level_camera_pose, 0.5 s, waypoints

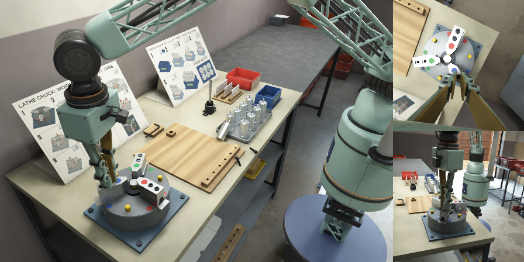R -235 544 545, 0 100 0, -30 0 -95, 12. Base. Camera 701, 0 58 81, 100 -1 0
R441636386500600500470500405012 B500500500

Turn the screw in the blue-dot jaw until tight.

R441636386500600500410500457000 B500501500
